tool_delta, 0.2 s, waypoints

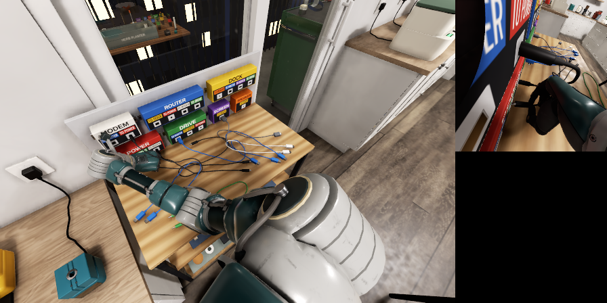R -311 630 432, -17 94 31, 89 0 46, 0, tips 14 37 107, 20 52 109, 6 44 68, -10 41 60, -22 40 55. Base. Head -52 52. Camera 672, 0 79 62, 100 0 0

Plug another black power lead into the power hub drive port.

R502497497500501499500t504505498i501495497m500500499r500500501l501501499 B500500500
